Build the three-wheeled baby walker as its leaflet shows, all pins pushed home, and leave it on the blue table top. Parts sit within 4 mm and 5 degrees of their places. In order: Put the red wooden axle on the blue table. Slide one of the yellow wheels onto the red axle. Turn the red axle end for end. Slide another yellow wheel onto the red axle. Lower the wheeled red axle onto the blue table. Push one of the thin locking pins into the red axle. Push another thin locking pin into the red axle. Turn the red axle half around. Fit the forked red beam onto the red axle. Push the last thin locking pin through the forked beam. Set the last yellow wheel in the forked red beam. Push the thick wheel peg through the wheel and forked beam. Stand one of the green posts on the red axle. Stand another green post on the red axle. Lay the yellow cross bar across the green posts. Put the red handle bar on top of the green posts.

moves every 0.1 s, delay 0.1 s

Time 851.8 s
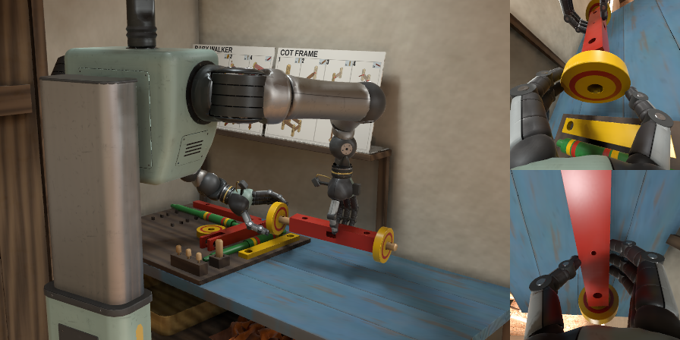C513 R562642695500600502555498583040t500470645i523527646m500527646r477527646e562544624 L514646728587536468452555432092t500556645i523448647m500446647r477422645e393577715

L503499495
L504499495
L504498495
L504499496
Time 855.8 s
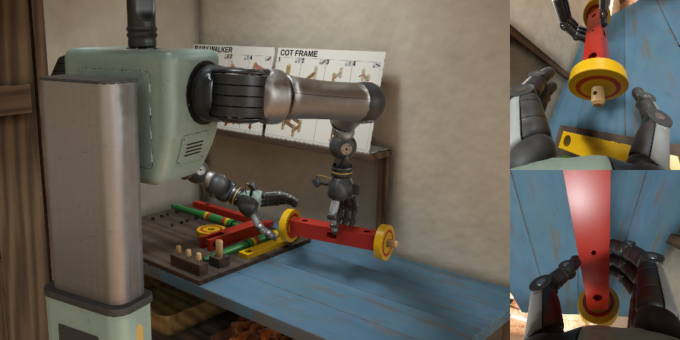C513 R562642695500600502555498583040t500470645i523528646m500527646r477527646e562544624 L520645722587537468452555432116t500568645i523434647m500434647r477403634e397579714

L472488509r500496496
L474488508r500496496
L481490505r500497497
L487493503
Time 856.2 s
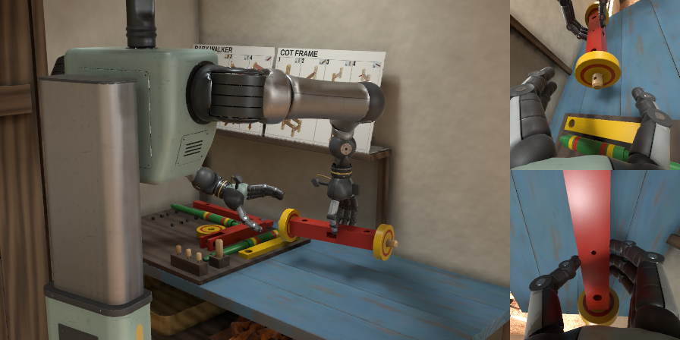C513 R562642695501600502555498583040t500470645i523528646m500527646r477527646e562544624 L509641727588537469452555432116t500568645i523434647m500434647r477399630e386574716

hold
L498499500
L499499499
hold
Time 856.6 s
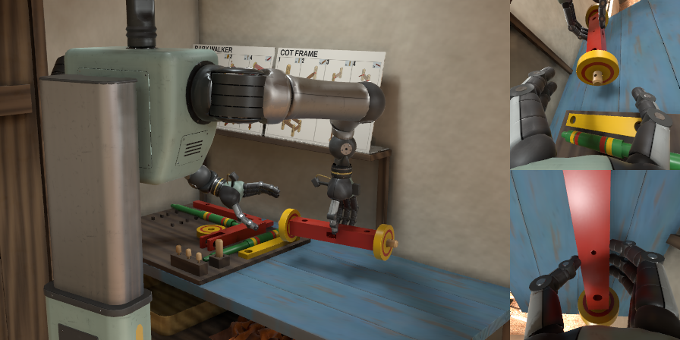C513 R562642695500600502555498583040t500470645i523528646m500527646r477527646e562544624 L507640727588536468452555432116t500568645i523434647m500434647r477398629e383573717

hold
Lt500501500i500495499m500499500
Lt500503500i500489497m500497500
Lt500506500i500475490m500494500
Lt500506501i500474488m500494500
Lt500505500i500475485m500496500
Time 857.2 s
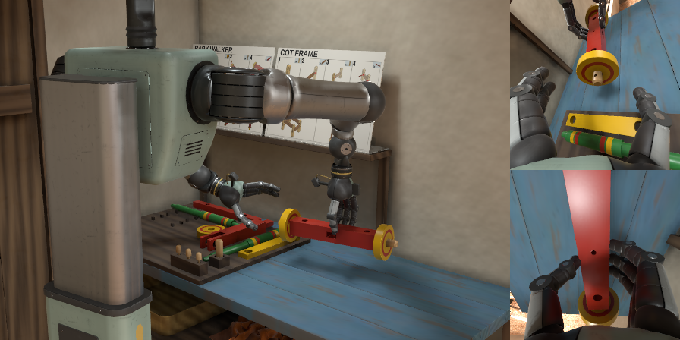C513 R562642695501600502555498583040t500470645i523528646m500527646r477527646e562544624 L507640727588536468452555432122t500571645i523423644m500430647r477398629e383573717

Li500485490m500498500
hold
hold
R499500499 L497499498502501500500t500498500m500501500
